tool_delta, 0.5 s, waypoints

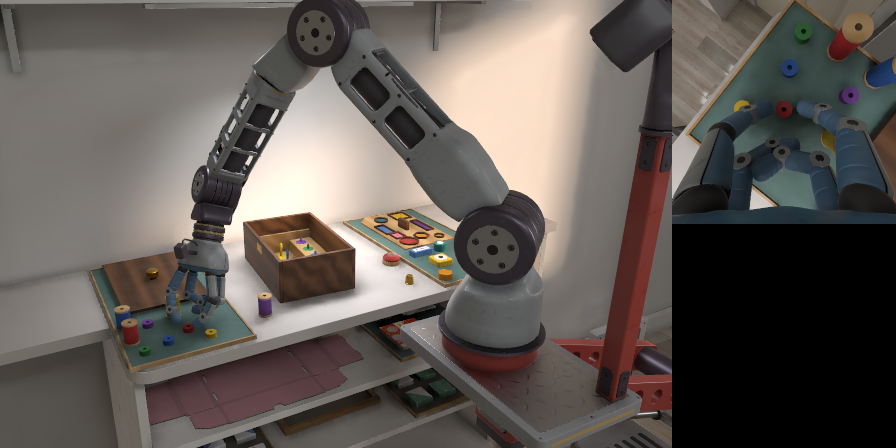R -269 577 1030, -16 90 -41, -93 0 37, 25, tips 18 -19 147, 18 23 147, -18 -20 97, -18 10 126. Base. Camera 601, 0 35 94, 100 0 0

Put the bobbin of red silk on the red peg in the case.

R496500508500500500498t500501499i500497501m500498500r500505496 B500500500
